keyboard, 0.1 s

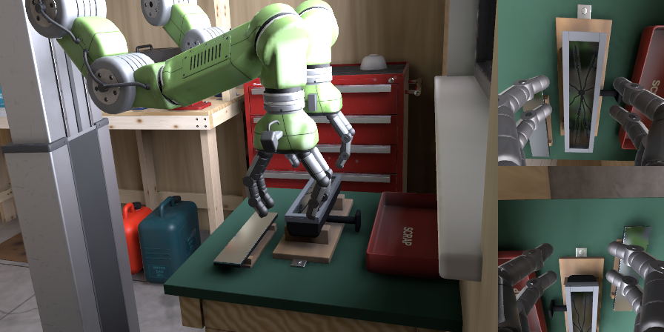R 43 283 722, 0 100 0, -95 0 32, 59, tips 18 -38 147, 18 38 147, -18 38 147, -18 -38 147. L 119 276 946, 0 100 0, 95 0 -32, 70, tips 18 43 147, 18 -43 147, -18 -43 147, -18 43 147. Base. Camera 405, -2 29 96, 100 7 0

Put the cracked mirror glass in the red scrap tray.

R> d1 s1 L> a3 f7 s8
